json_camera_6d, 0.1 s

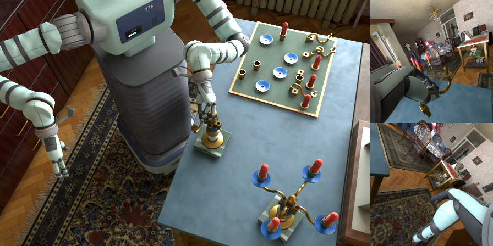R -380 123 1131, 6 50 86, 16 85 -50, 81, tips 12 -8 104, 17 86 105, 4 87 105. L 58 -17 1144, -15 84 52, -58 -50 64, 1, tips 13 -30 104, 18 -42 105, 4 -44 105. Base. Camera 1258, -6 -50 -87
{"right": {"position": [-0.380, 0.123, 1.131], "rotation": [0.985, -0.173, 0.028, 0.164, 0.849, -0.503], "gripper": 0.081, "thumb": [0.012, -0.008, 0.104], "index": [0.017, 0.086, 0.105], "middle": [0.004, 0.087, 0.105]}, "left": {"position": [0.058, -0.017, 1.144], "rotation": [-0.801, 0.200, -0.564, -0.579, -0.500, 0.645], "gripper": 0.001, "thumb": [0.013, -0.030, 0.104], "index": [0.018, -0.042, 0.105], "middle": [0.004, -0.044, 0.105]}, "base": [0.000, 0.000, 0.000]}

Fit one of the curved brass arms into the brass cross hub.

{"right": {"position": [-0.380, 0.123, 1.131], "rotation": [0.985, -0.173, 0.028, 0.164, 0.849, -0.503], "gripper": 0.081, "thumb": [0.012, -0.008, 0.104], "index": [0.017, 0.087, 0.105], "middle": [0.004, 0.087, 0.105]}, "left": {"position": [0.060, 0.004, 1.177], "rotation": [-0.801, 0.196, -0.566, -0.578, -0.500, 0.645], "gripper": 0.001, "thumb": [0.014, -0.037, 0.102], "index": [0.017, -0.042, 0.104], "middle": [0.004, -0.043, 0.105]}, "base": [0.000, 0.000, 0.000]}
